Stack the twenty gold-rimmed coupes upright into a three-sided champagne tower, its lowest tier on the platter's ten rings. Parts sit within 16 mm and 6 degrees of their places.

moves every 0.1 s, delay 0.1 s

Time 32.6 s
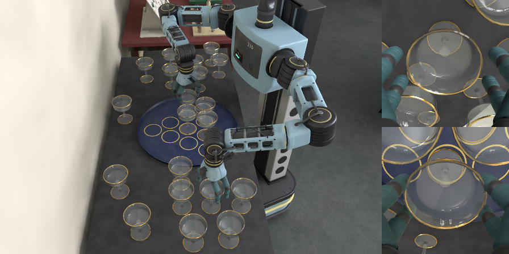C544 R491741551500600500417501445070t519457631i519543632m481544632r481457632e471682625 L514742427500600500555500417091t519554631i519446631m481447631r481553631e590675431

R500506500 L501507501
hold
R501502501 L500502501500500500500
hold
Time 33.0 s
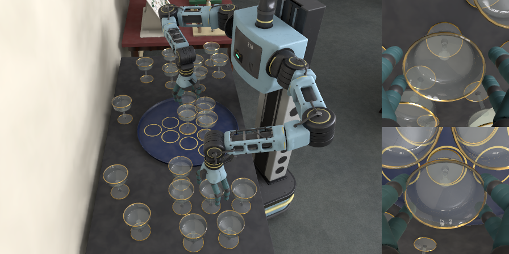C544 R491744551500600500417500445070t519457631i519543632m481544632r481457632e471684625 L514745427500600500555500417091t519554631i519446631m481447631r481553631e589675431

hold
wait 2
Rt500504500i500494500m500493500r500507500 Lt499488500i500511500m500511500r500489500
Rt500501500i500501500m500501500r500501500
Rt500498500i500502500m500502500r500498500 Lt500493500i500506500m500506500r500494500
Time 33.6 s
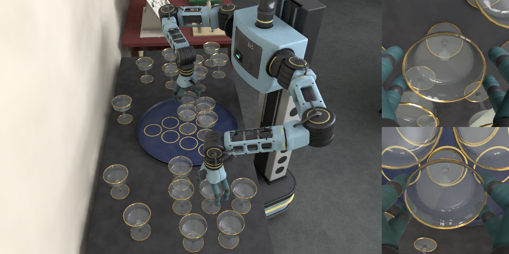C544 R491744551500600500417500445070t519457631i519543632m481544632r481457632e471684625 L514746427500600500555500417090t519553631i519447631m481447631r481553631e589676431

Rt500496500i500504500m500504500r500496500 Lt500498500i500505500m500506500r500495500
Rt500490500i500509500m500508500r500491500 Lt500494500i500511500m500512500r500490500
Rt500490500i500509500m500509500r500491500 Lt500489499i500517499m500518499r500483499
Rt500494500i500506500m500505500r500494500 Lm500516499
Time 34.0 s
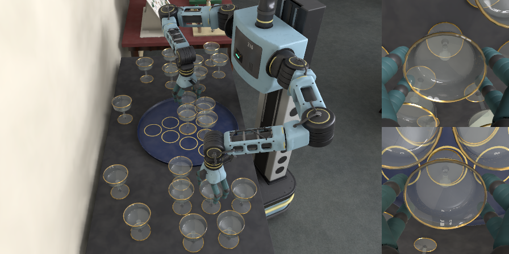C544 R491744551500600500417500445079t519452631i519547632m481548632r481452632e471684625 L514746427500600500555500417072t519544631i519456631m481456631r481544631e589676431

Rt499499500i500502499 Lt500490500
R500496501i500501499 L501496501
R500491501 L501491501t500491500r500486499
R500481502 L501482502
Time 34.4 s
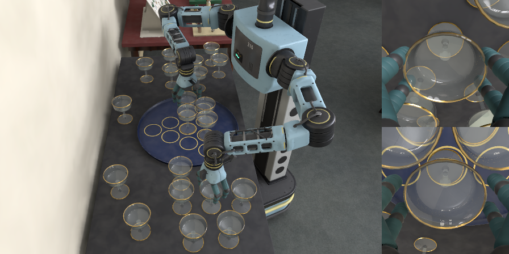C544 R491744551500600500417500445090t518446631i519553631m481553632r481447632e471684625 L514745427500600500555500417070t519543631i519457631m481457631r481543631e589676431

R498470505 L501473503
R491464514500498500500 L501466511500498500500
R480464529500496500500 L502464525500496500500
R470470543500493500500 L504468542500493500500
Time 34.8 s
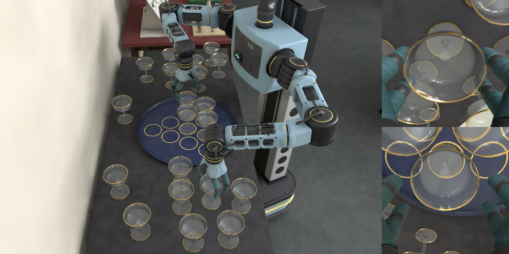C544 R489735553500600500417500444091t518446631i519553631m481553632r481447632e472681627 L514738428500600500556500417070t519543631i519457631m481457631r481543631e590674431

R463478554500491500500e526489558 L505475555500491500500
R459486559500490500500e533493558 L504483564500489500500
R457492561500489501500e536495555 L502490567500488500500e487492500
R456497561500489501500 L497495568501488500500e478490500
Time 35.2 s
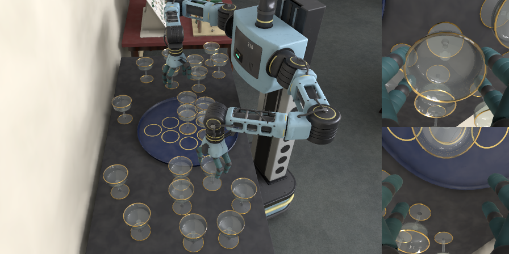C544 R480729566501600499422500438091t518446631i519553631m481553632r481447632e478677643 L515731442500600500562500422070t519543631i519457631m481457631r481543631e591673431

R455501562501489501500 L491499568501488500500
R455504562501489501500 L485502566501488500500
R456506563501489500500 L478505565501488500500
R456508563501489500500 L473507563501488500500
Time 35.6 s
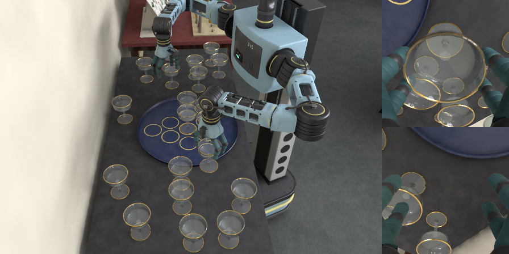C544 R464729586500600499431500428091t518446631i519553631m481553632r481447632e490677657 L512730464500600499573500431070t519543631i519457631m481457631r481543631e583670431

R456508563501489501500 L469508561501487500500
R456509562501489501500 L466508560501487500500e437493520
R456509562501489501500 L465507558501487500500e438494525
R458509559501489501500 L466507554501488501500e442497528
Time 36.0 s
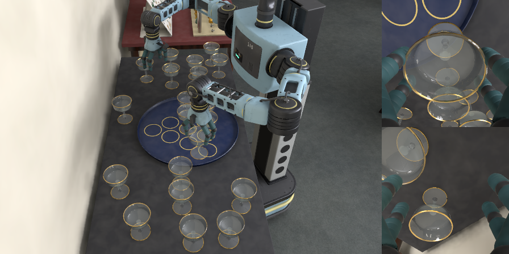C544 R451731605501600499439500420091t518446631i519553631m481553632r481447632e499677664 L502733483501600499581499442070t519543631i519457631m481457631r481543631e564668435

R462509554501490501500 L469506548501488501500e450499528
R469508545501491501500 L475506540501490501500e460501525
R477507534501493501500 L482505530501492501500e471501520
R485504523501495501500 L489503520501495501500
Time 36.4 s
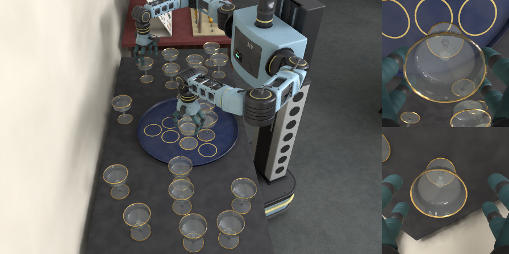C544 R440734620501600499447500415091t518446631i519553631m481553632r481447632e501677666 L494734496501600499587499451070t519543631i519457631m481457631r481543631e548667443

R492502512
L498500504
hold
hold
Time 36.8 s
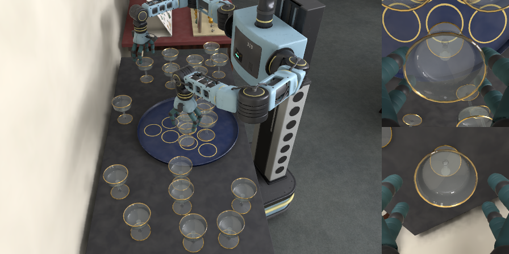C544 R436735625500600500451500413091t518446631i519553631m481553632r481447632e501677666 L491735501500600500589500455070t519543631i519457631m481457631r481543631e544667447

L501499500
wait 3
R502499499 L502499498
R502499498
hold
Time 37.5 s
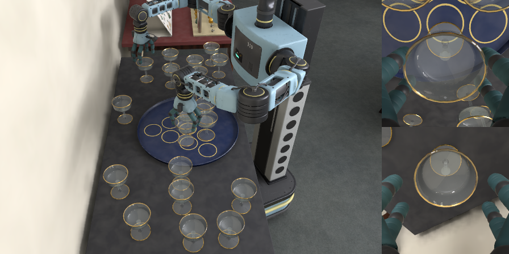C544 R436735625500600500451500413091t518446631i519553631m481553632r481447632e501677666 L491735501500600500589500455070t519543631i519457631m481457631r481543631e544667447

hold
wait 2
R502502500 L503502503
R502506500 L505505506
R502512500 L507510510
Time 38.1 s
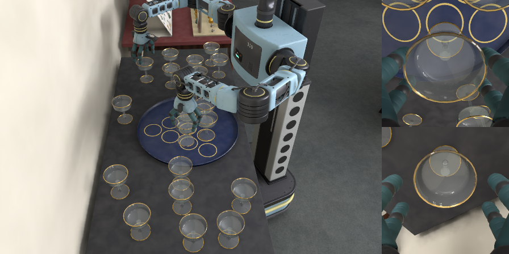C544 R436735625500600500451500413091t518446631i519553631m481553632r481447632e501677666 L491735501500600500589500455070t519543631i519457631m481457631r481543631e544667446

R502517500 L508514513499499500500
R501518500 L507517511
R501518500 L506517508
R501515500 L504515504500500500500
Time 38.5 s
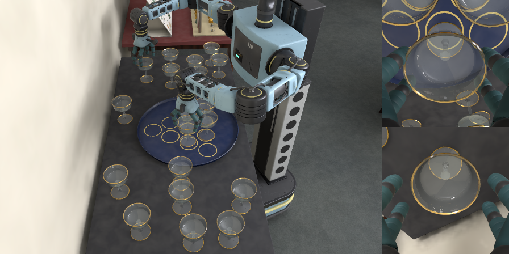C544 R436739625500600500451500413091t518446631i519553631m481553632r481447632e501678666 L492738504500600500589500455070t519543631i519457631m481457631r481543631e542669448

R502512499 L503513502
R502509499 L502510501
R502506500 L501507500
R501503500 L501504500
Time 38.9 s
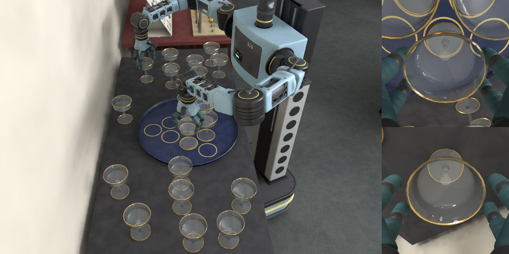C544 R436744625500600500451500413091t518446631i519553631m481553632r481447632e501678665 L493744505500600499590499455070t519543631i519457631m481457631r481543631e541671448

hold
Li501514499m501515499r501485499
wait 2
L501499499
hold
Li501514500m501515500r501485500
Li501514500m501515500r501485500
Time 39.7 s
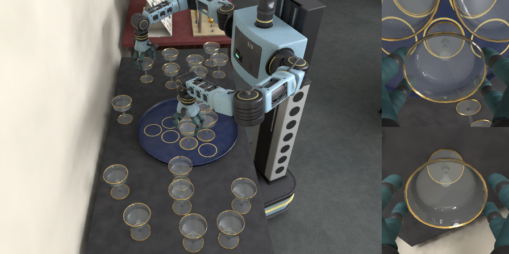C544 R436745625500600500451500413091t518446631i519553631m481553632r481447632e501678665 L493745505500600500590500455070t519543631i519457631m481457631r481543631e541672448

Rt500509500i500491500m500492499r500508499 L501500500t500494500i501509500m501509500r501491500
Rt500512500i500488500m500490499r500510499 Lt500499500i500502500m500502500r500499500
Rm500490500r500511500 Lt500502500i500498500m500498500r500502500
Rt500503500m500495500r500505500 Lt500504500i500496500m500496500r500504500
Rt500506500i500489500m500490500r500509500 Lt500508500i500492500m500492500r500507500
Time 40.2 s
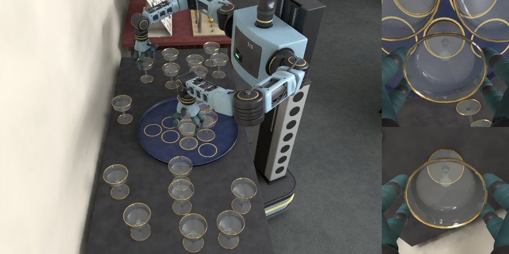C544 R436745625500600500451500413073t518456631i519545631m481545631r481455631e501678665 L493745505500600500590500455072t519544631i519455631m481455631r481544631e541672448

Rt500510500i500482500m500483500r500516500 Lt500509500i500491500m500491500r500509500
Rt500511499i500482499 Li500494500m500494500r500507500
Lt500503500
R502497500i500484499r500516499 L501497500
